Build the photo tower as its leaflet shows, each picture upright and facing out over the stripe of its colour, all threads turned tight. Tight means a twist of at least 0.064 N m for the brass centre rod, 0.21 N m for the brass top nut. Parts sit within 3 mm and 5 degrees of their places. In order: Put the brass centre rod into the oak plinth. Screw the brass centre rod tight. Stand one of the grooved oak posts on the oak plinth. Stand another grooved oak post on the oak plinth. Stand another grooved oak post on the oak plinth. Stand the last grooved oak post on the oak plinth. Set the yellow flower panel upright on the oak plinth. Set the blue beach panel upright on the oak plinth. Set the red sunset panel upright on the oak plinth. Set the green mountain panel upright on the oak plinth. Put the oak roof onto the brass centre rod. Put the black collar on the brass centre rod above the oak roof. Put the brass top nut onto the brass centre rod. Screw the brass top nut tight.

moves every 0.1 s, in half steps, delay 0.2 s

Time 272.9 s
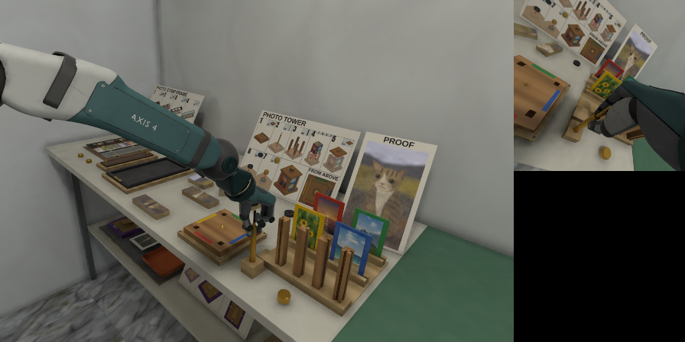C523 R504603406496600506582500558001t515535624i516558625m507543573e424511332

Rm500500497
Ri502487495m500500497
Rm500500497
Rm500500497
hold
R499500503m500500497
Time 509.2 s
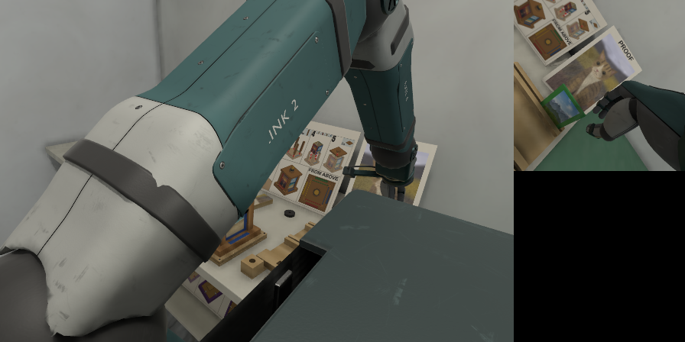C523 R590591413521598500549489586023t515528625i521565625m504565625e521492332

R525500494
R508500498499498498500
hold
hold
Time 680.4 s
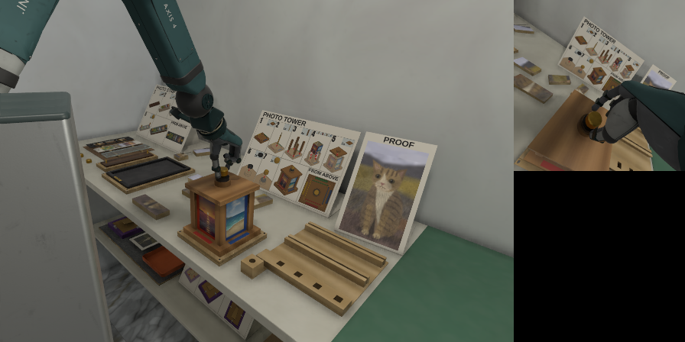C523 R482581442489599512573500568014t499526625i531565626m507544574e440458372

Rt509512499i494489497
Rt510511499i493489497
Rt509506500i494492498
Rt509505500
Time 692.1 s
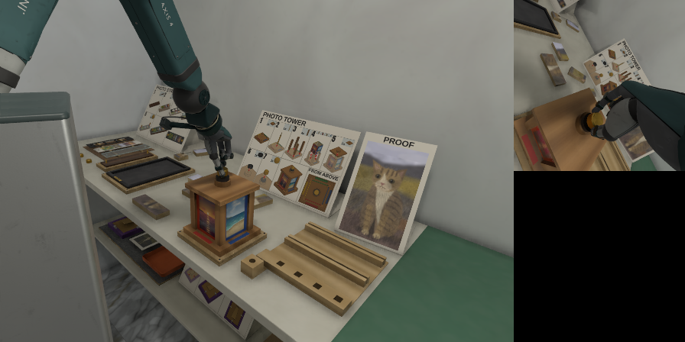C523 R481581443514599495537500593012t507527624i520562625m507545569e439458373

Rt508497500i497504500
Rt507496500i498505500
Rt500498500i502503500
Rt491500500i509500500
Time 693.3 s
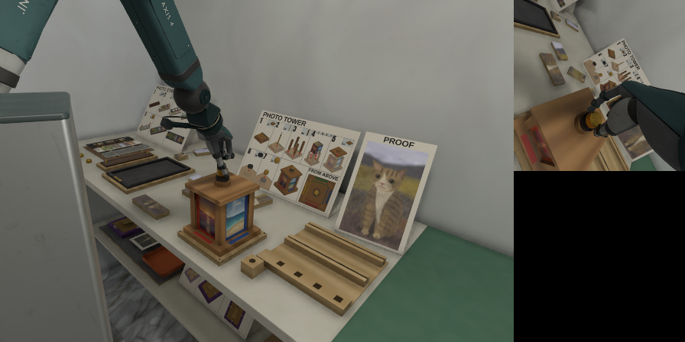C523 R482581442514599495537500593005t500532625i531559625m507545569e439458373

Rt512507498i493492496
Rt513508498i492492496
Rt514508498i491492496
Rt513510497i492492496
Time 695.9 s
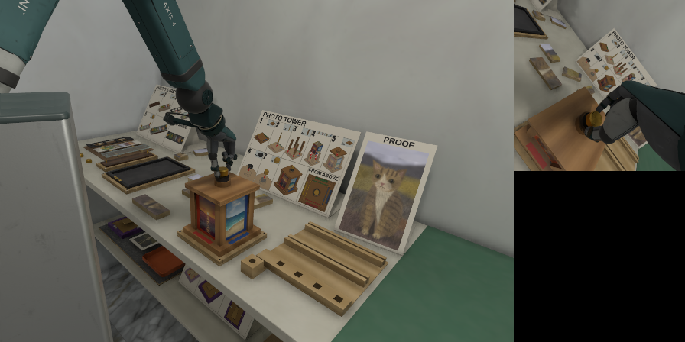C523 R482581442502600499553500585021t515522624i515572626m506544574e439458372

R500500500
hold
hold
Rt500505500i500495500
hold
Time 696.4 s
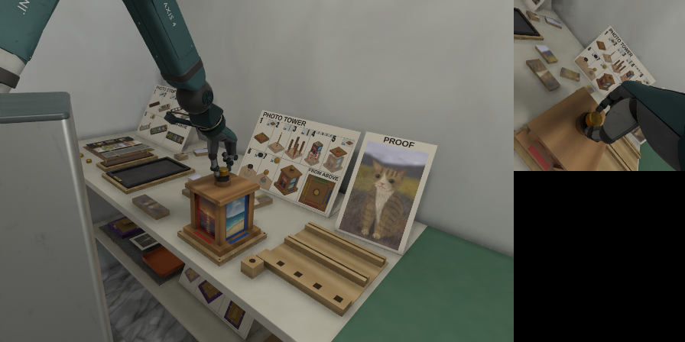C523 R482581442502600499554500584021t515522624i515572626m506544574e440458372

Rt500505500i500495500
Rt500499500i500494500
Rt500499500i500494500
Rt500502499i500498499
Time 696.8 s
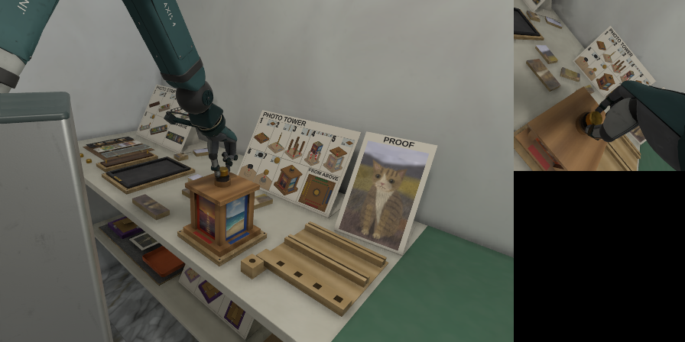C523 R482581442502600499554500584015t515525625i515567626m506544574e440458372

Rt500508498i500496498m500500499
Rt501512497i501492497m500500497
Rt500512498i501490498
Rt500509498i501492498m500500497
Rt500505499i501495499m500500497
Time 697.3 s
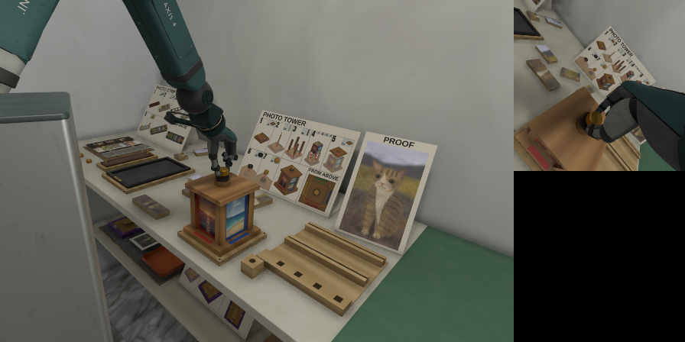C523 R482581442502600499554500584013t515527624i515565625m506544572e440458372

Ri501496499m500500497
Rt500505499m500500497
Rm500500497
hold
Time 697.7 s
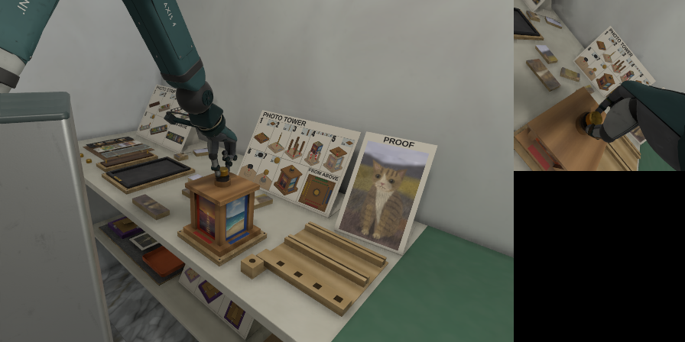C523 R482581442502600499554500584014t515526624i515566625m506544569e440458372

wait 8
Rt501506498i501494498m500500501
Rt500496500i500504500m500500502
Rt498495500i501505500m500500503
Rt493497500i507503500m500500503
Rt487502500i513498500m500500503
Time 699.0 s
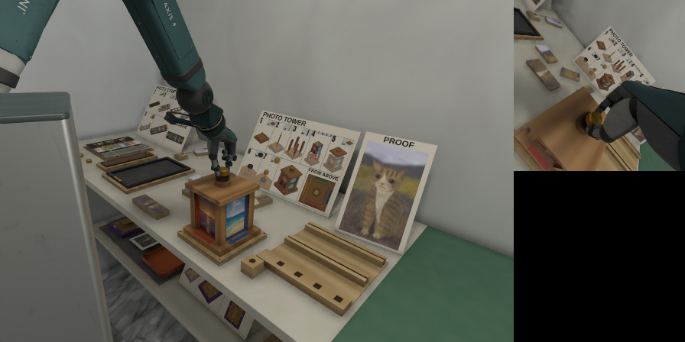C523 R482581442502600499554500584018t515524624i516568625m506544568e440458372

Rt484507500i515493500
Rt488509500i511492500m500500502
Rt496509500i503491499
Rt505511499i496490498
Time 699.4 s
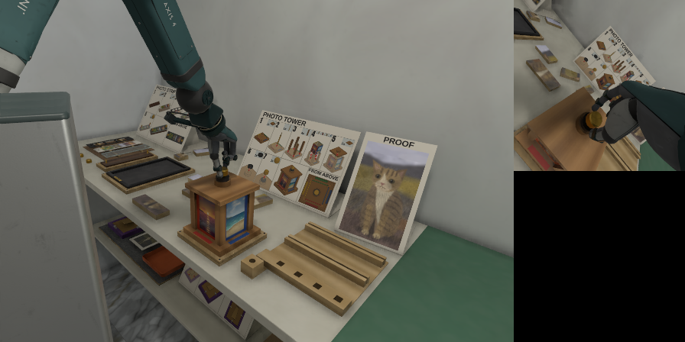C523 R482581442502600499554500584014t501526624i530565625m506544571e440458372

Rt510512499i493488497m500500501
Rt510507500i494491498
Rt510506500i494492498
Rt510506499i493493497
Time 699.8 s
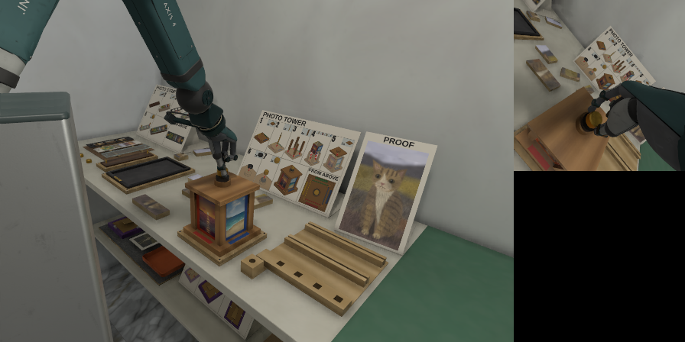C523 R482581442502600499554500584004t501533624i530559625m506544573e440458372

Rt511506498i492493496m500500501
Rt512507498i492493497
Rt513508498i493493497
Rt514509498i494492497
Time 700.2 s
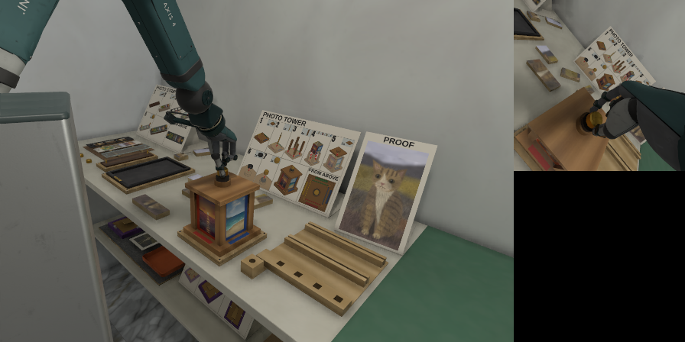C523 R482581443502600499553500585008t504530624i523562625m506544573e439458372

Rt514510497i494491497
hold
Rt510498500i496503500
Rt509496500i498505500
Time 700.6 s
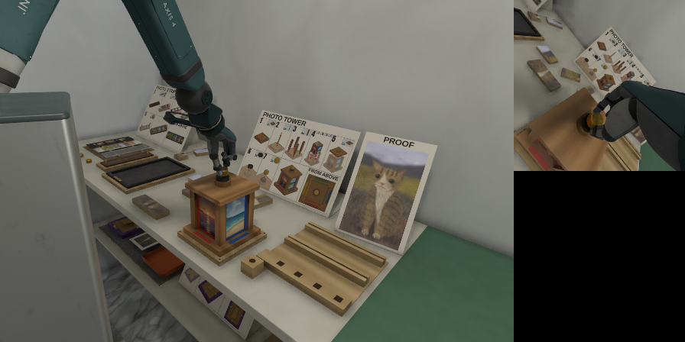C523 R482581443502600499553500585012t509527624i517564625m506544574e439458373

Rt507496500i498506500
Rt498497500i503503500
Rt489500500i511500500
Rt483505500i516495500
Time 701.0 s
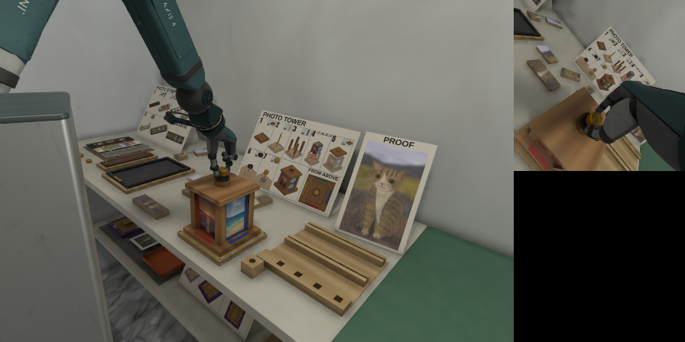C523 R482581442502600499553500584020t516522624i515570626m506544574e439458372

Rt484508500i515492500
Rt492509500i507491499
Rt502511500i499490499
Rt508513499i493488497
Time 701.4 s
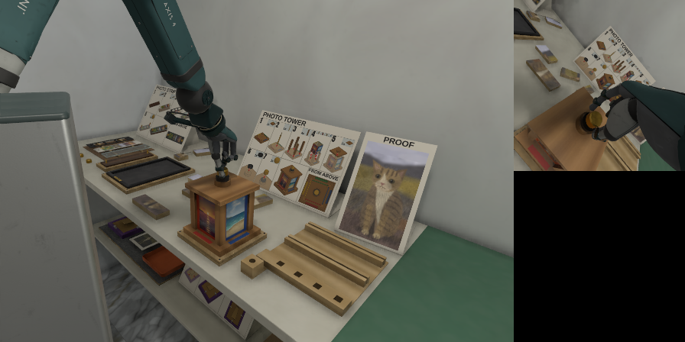C523 R482581442502600499554500584008t498530624i533561625m506544574e440458372

Rt510508500
Rt510507499i494492497
Ri494492497
Rt511506499i493492497
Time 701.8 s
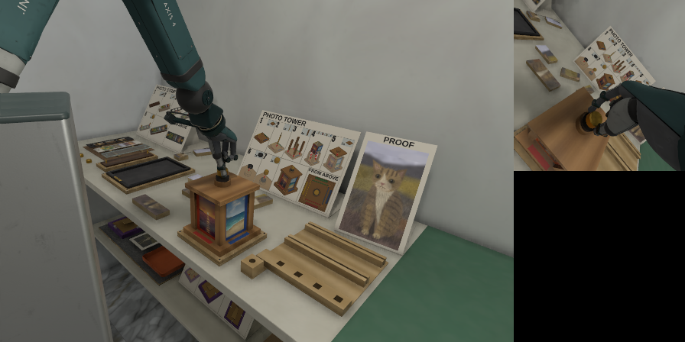C523 R482581442502600499554500584004t501533624i530560626m506544574e440458372

Rt513506498i493492496
Rt514507498i492493497
Rt514508498i492492497
Rt513509497i493491497
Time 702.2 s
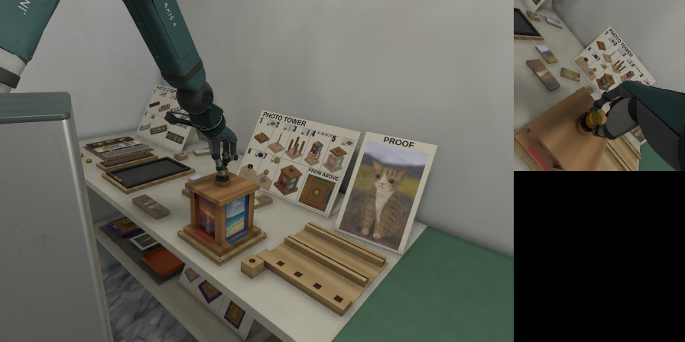C523 R482581442502600499553500585009t506529624i523563625m506544574e440458372

Rt513510497
Rt509499500i496502500
Rt508497500i497504500
Rt507495500i497506500
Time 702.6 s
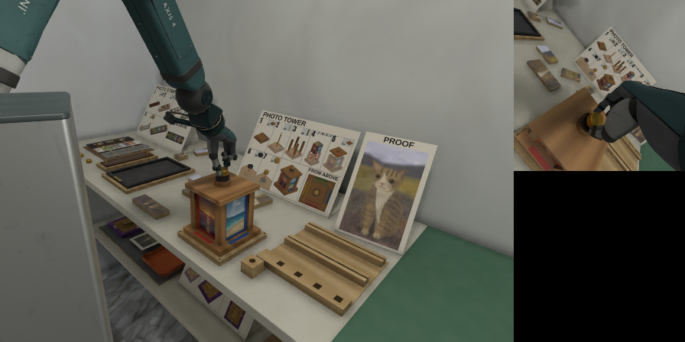C523 R482581443502600499553500585015t512525624i516566626m506544574e439458373

Rt501497500i501504500
Rt492499500i508501500
Rt484504500i514497500
Rt482508500i516493500
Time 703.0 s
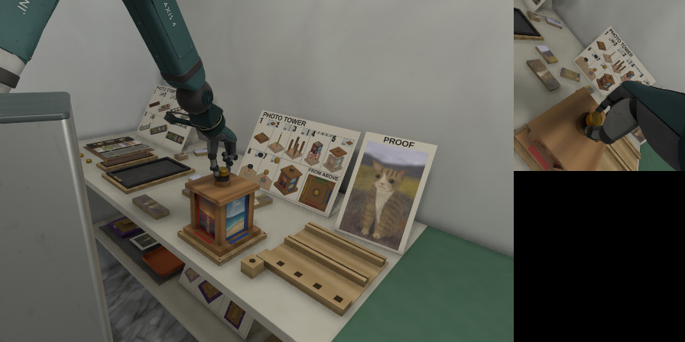C523 R482581442502600499554500584020t514522624i517570626m506544574e440458372

Rt489509500i511492499
Rt498510500i502490499
Rt507512499i495488497
Rt509512499i492488497
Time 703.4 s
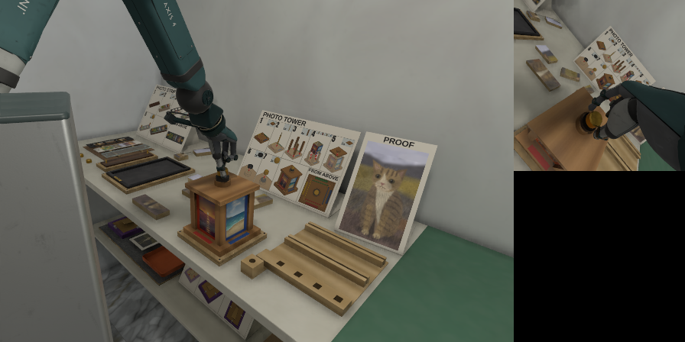C523 R482581442502600499554500584007t498531624i533561625m506544574e440458372

Rt510507500i494491498
Rt510506500i494492498
Rt511506499i494492497
Rt512506498i493492496
Rt514506498i493492496
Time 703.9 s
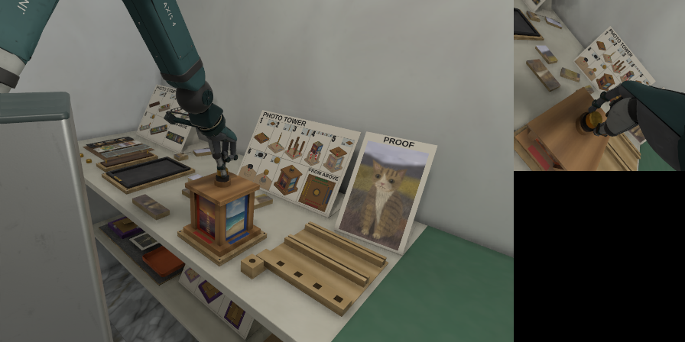C523 R482581442502600499554500584005t501532624i528560626m506544574e439458372

Rt515507498i493493496
Rt515508498i493492497
Rt512510497i494491497
Rt511510497i496490497
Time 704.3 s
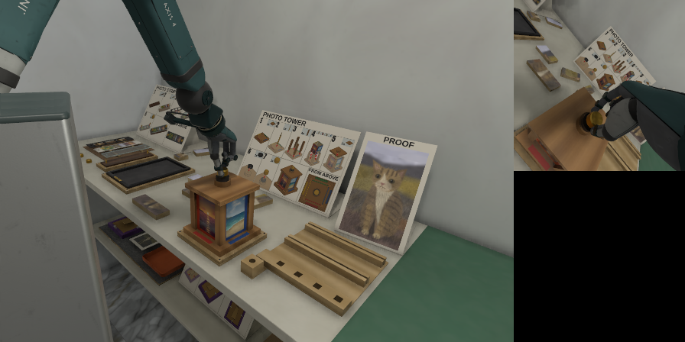C523 R482581442502600499553500585010t508528624i521563625m506544574e439458372

Rt507497500i497503500
Rt506495500i498506500
Rt504495500
Rt496498500i505503500
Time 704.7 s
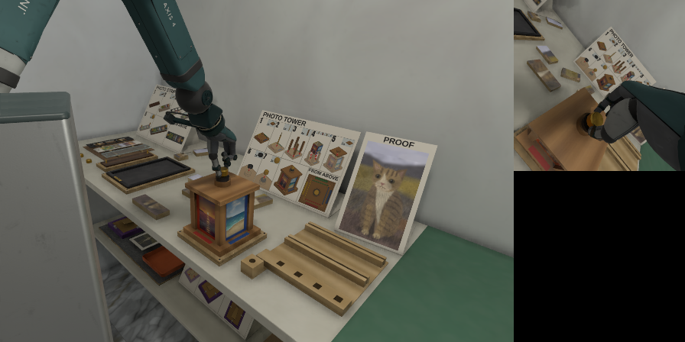C523 R482581443502600499553500585017t513524624i517567626m506544574e439458372

Rt488502500i511498500
Rt485506500i515494500
Rt487508500i512492500
Rt495509500i505492499
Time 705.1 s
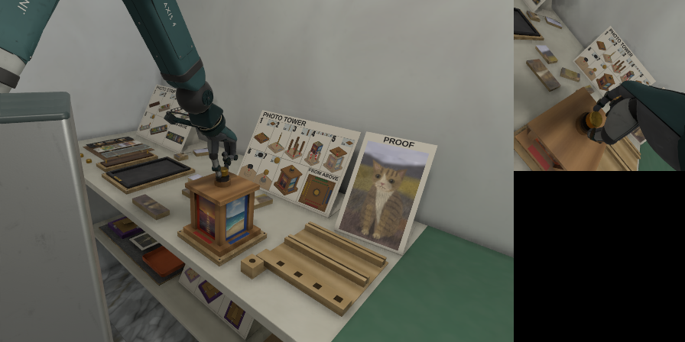C523 R482581442502600499554500584015t501525624i530566626m506544574e440458372

Rt504511500i497490498
Rt509513499i493488497
Rt511508500
Rt510506500
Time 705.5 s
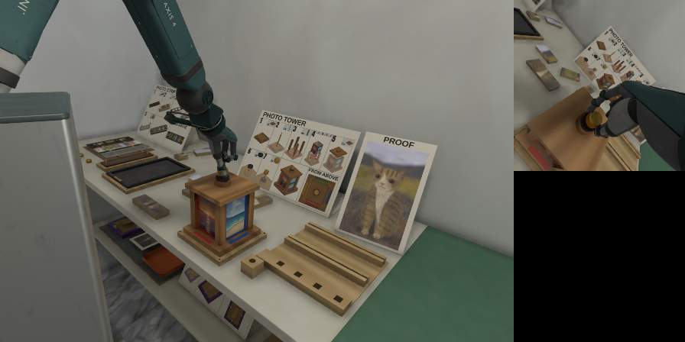C523 R482581442502600499554500584003t500533624i531559625m506544574e440458372

Ri495492498
Ri494492497
Rt510507499i494492497
Ri494492497
Rt512507499i495492497
Ri495492497
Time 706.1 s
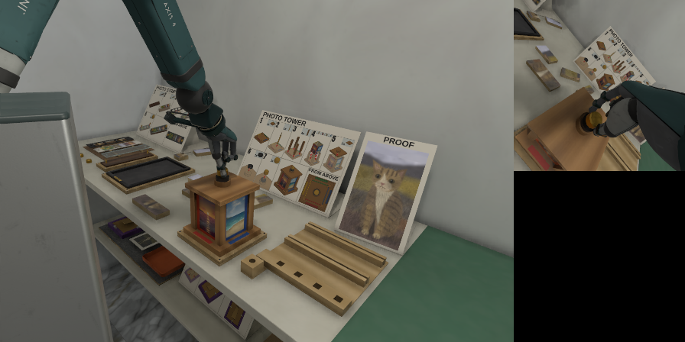C523 R482581442502600499553500585005t501532624i528560626m506544574e440458372

Ri496492497
Rt503498500i499502500
Rt500496500i502504500
Rt498495500i503505500
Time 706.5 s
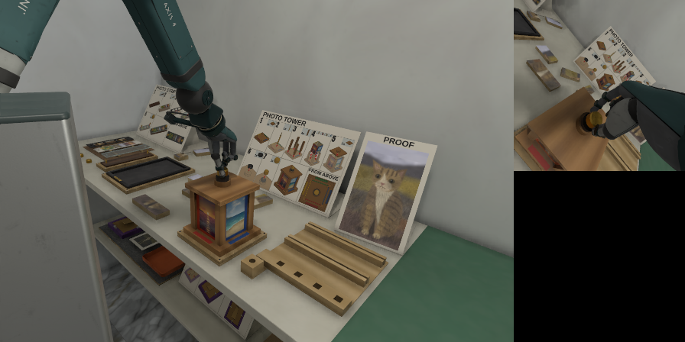C523 R482581442502600499553500585009t504530624i525562626m506544574e439458372

Rt497497500i503503500
Rt496500500i504500500
Rt495503500i505497500
Rt495505500i505496500
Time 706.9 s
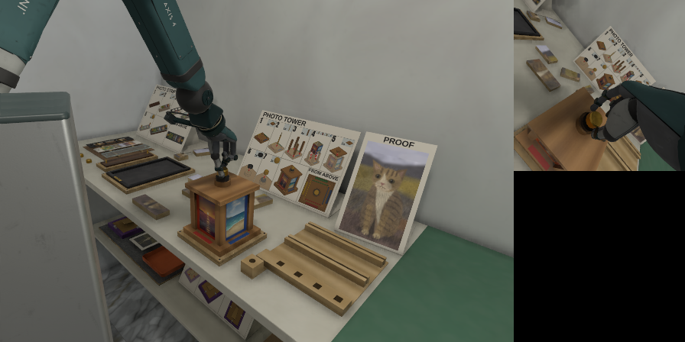C523 R482581442502600499554500584014t500526624i530566626m506544574e440458372

Rt498506500i502495499
Rt504508500i497492499
Rt509511499i493489497
Rt510511499i493489497
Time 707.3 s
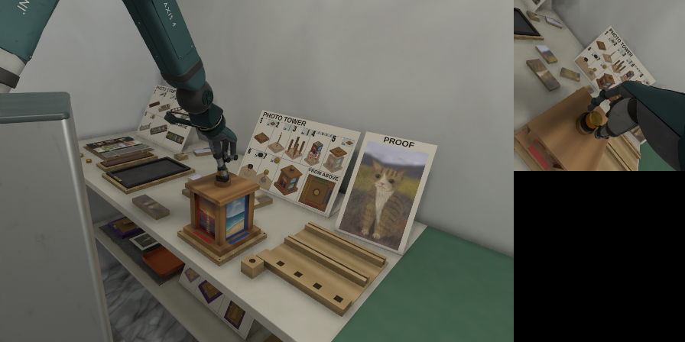C523 R482581442502600499554500584005t498532624i533560625m506544574e440458372

Rt510506500i494492498
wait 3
Rt510506500i495492497
hold
Rt511507499
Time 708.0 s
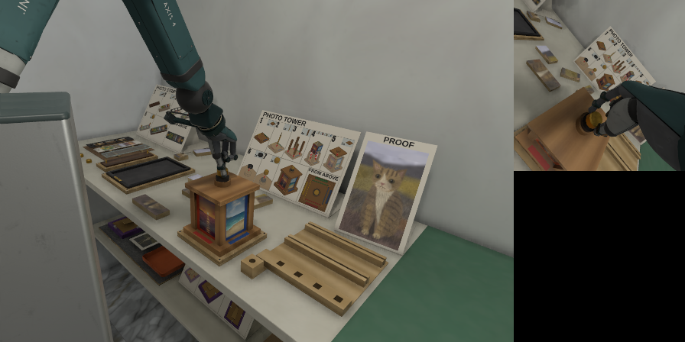C523 R482581443502600499553500585005t500532624i528560626m506544574e439458372

Rt511507499i496492497
hold
Rt500498500i501502499
Rt499496501i504504500
Rt498496501
Rt498498500i503501500
Rt498501500i503499500
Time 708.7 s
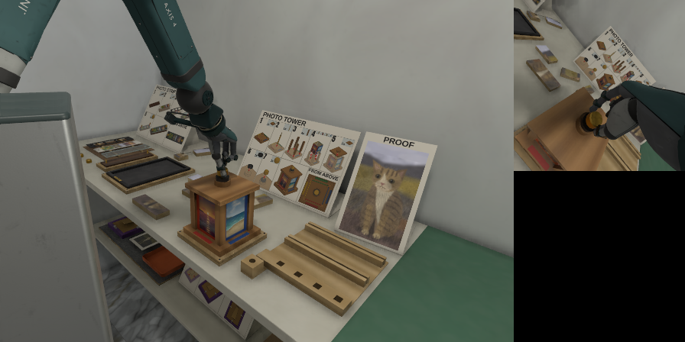C523 R482581442502600499553500585010t500529624i531564625m506544574e439458372

Rt498502500
Rt499503500i501497500
Rt502505500i498495499
Rt507509499i494491498
